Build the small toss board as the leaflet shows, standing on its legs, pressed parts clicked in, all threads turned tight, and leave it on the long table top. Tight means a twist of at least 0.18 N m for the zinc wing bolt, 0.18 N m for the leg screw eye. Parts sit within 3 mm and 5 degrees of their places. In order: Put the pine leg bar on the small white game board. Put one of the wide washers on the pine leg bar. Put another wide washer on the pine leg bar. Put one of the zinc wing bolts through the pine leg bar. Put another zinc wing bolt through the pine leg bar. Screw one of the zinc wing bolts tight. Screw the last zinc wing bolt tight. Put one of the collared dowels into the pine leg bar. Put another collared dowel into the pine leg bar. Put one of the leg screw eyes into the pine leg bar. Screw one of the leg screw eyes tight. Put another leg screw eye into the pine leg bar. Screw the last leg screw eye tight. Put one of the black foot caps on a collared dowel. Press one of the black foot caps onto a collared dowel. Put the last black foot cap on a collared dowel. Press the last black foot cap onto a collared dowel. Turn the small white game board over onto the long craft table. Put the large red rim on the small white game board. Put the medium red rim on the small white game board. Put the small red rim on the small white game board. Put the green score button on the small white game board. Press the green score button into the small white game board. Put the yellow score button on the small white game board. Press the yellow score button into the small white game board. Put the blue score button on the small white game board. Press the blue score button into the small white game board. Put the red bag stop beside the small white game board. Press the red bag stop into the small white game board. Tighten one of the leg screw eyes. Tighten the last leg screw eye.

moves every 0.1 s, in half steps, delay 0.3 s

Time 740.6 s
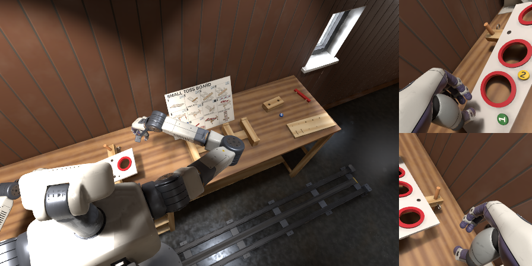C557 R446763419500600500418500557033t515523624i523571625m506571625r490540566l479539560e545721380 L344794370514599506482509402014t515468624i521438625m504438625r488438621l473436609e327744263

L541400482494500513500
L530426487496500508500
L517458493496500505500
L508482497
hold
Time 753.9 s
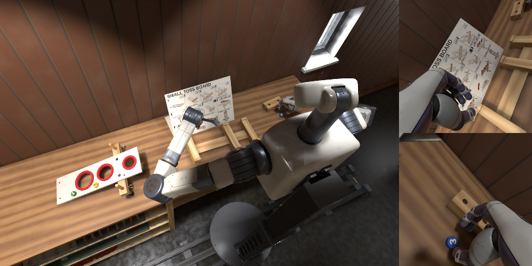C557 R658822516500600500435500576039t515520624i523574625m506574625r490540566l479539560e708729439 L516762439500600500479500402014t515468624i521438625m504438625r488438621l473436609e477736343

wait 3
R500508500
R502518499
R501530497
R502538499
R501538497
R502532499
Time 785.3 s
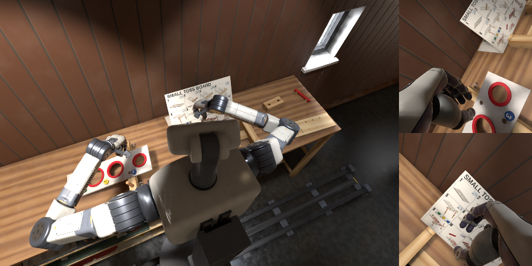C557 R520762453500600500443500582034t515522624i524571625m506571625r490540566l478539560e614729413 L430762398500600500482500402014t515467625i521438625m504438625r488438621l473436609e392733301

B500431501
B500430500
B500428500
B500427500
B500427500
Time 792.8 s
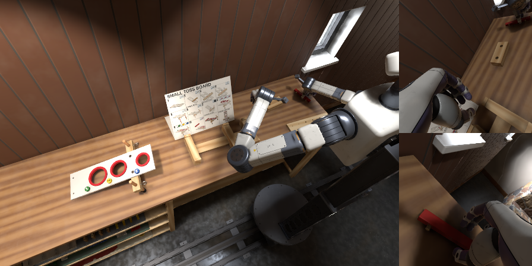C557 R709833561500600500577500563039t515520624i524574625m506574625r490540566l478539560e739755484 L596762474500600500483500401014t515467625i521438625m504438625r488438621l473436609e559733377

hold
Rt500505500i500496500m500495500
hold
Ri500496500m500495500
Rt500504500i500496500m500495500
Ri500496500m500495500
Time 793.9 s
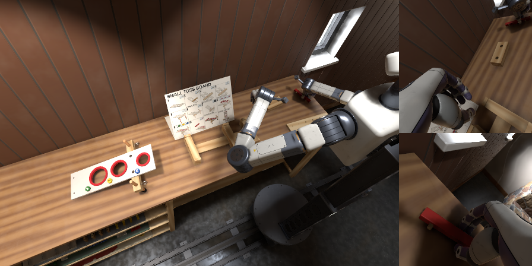C557 R709834561500600501577500563024t515527624i524567625m506565625r490540566l478539560e738755484 L596762474500600500483500401014t515467625i521438625m504438625r488438621l473436609e559733377

Rt500499500i500496500
Ri500498500
Rt500508498m500495498r500500499l501500499
Rt501515496i499496498m500493497r500500497l501500497
Rt502519494i499493497m500491496
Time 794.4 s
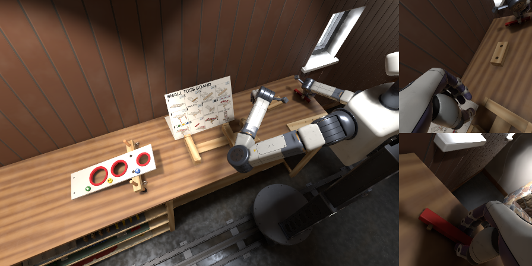C557 R709834561500600501577500563018t515528625i524561625m506561626r490540566l478539560e738755484 L596762474500600500483500401014t515467625i521438625m504438625r488438621l473436609e559733377

Rt502517495r500500497l501500497
Rr500500497l501501497
Ri498493498m499491496
Rr500500497l500500498
Rr500500497l500500498
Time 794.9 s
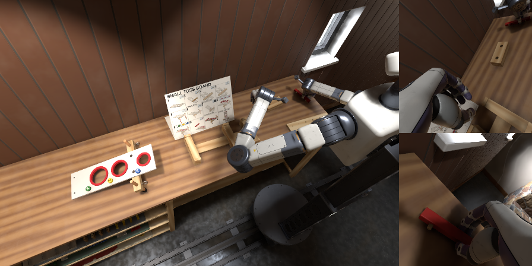C557 R709834561500600500577500563015t515530624i524561625m506560625r490540563l479539557e738755484 L596762474500600500483500401014t515467625i521438625m504438625r488438621l473436609e559733377

hold
hold
Rt501516495r500501498l500501498
hold
hold
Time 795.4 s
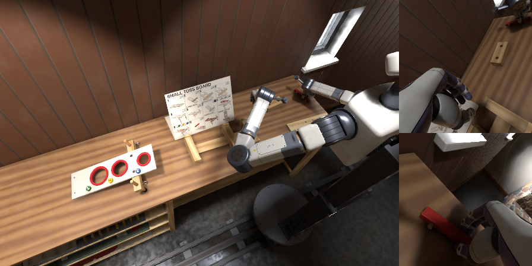C557 R709834561500600501577500563015t515530624i523561625m506560625r490540559l479540553e738755484 L596762474500600500483500401014t515467625i521438625m504438625r488438621l473436609e559733377

Rr499501499l500501499
hold
hold
Rr500502499
hold
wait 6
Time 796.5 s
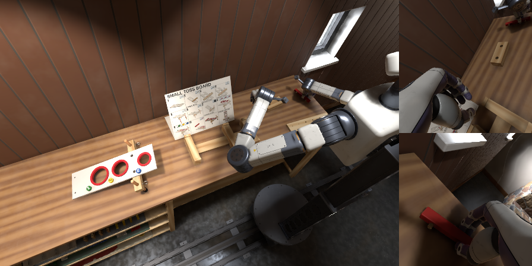C557 R709834561500600501577500563015t515530624i523561625m506560625r490543556l478541551e738755484 L596762474500600500483500401014t515467625i521438625m504438625r488438621l473436609e559733377

Rt500516495
hold
R500498500
R500492500
R502480499
R498464497500494500500
R493450493500482500500
R485432481500460500500
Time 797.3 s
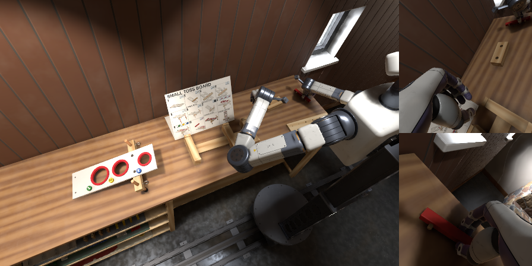C557 R709834561500600501577500563015t515530624i523561625m506560625r490543556l478541551e739755484 L596762474500600500483500401014t515467625i521438625m504438625r488438621l473436609e559733377

R480416470500440500500
R476408463500428500500e602470498
R473406463498422501500e597456505
R470404462497420499500e590448510
R469406463498420501500e580442512
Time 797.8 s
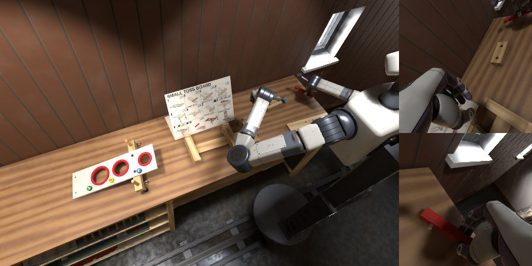C557 R706819557500600501559499581015t515531624i523561625m506560625r490543556l478541551e753754482 L596762474500600500483500401014t515467625i521438625m504438625r488438621l473436609e559733377

R467404462498420501500e572436515
R470402462498420501500e564430517
R470402462500420500500e555428518
R471404464500420500500
R471404464498420501500
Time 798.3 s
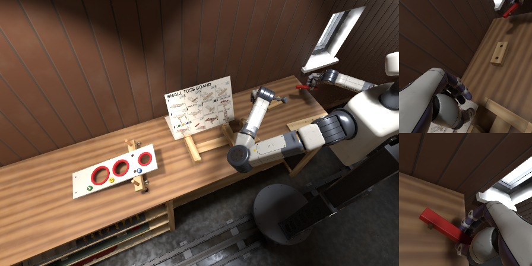C557 R699795547500600500494500600015t515531624i523561625m506560625r490543556l478541551e774741484 L596762474500600500483500401014t515467625i521438625m504438625r488438621l473436609e559733377

R471404464498420501500
R469402463498420501500
R469402463498420501500
R470402465498420501500
R473410467498428501500
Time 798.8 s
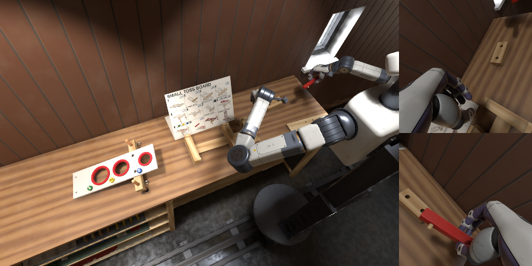C557 R691770537501600501430500572015t515531624i523561625m506560625r490543556l478541551e785724489 L596762474500600500483500401014t515467625i521438625m504438625r488438621l473436609e559733377

R477430477497444502500
R486454486497462502500
R492478496498482501500
R497492499
hold
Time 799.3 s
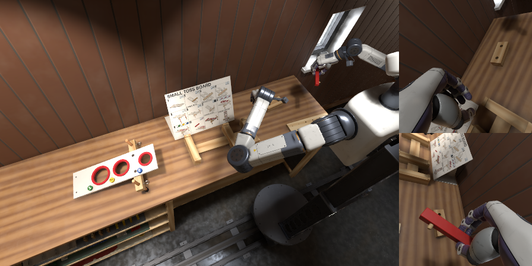C557 R684748528501600501401500516015t515531624i523561625m506560625r490543556l478541551e782716495 L596762474500600500483500401014t515467625i521438625m504438625r488438621l473436609e559733377

hold
R500500500
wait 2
B500502500
B500505500
B500510500
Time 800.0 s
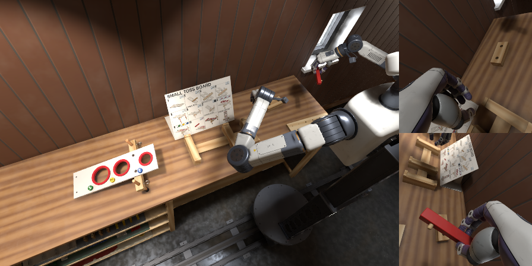C557 R684745528500600500400500508015t515531624i523561625m506560625r490543556l478541551e781716497 L596762474500600500483500401014t515467625i521438625m504438625r488438621l473436609e559733377

B500514500
B500518500
B500522500
Rt500515496m500491497 B500527500
B500530500
